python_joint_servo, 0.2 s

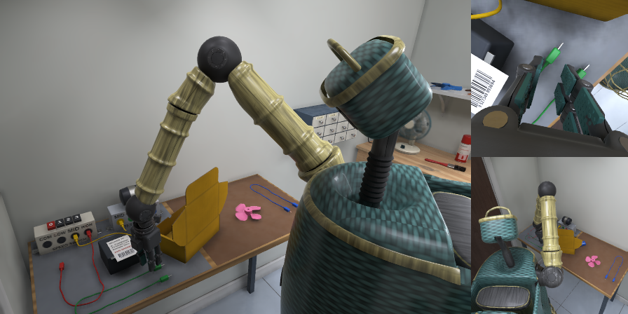R joints 137 -2 19 115 -40 -29 156, 649 -81 65, 3 -12 -99, -97 25 -6, 29. Torso joints 661. Base. Camera 142 582 820, 29 -86 -42, -94 -33 3
arm.servo_j([2.388, -0.037, 0.326, 2.007, -0.703, -0.508, 2.726])
arm.gripper.move(0.029)
torso.move(0.661)
base.move(0.000, 0.000, 0.000)

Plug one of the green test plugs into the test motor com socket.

arm.servo_j([2.357, -0.108, 0.265, 1.997, -0.607, -0.428, 2.694])
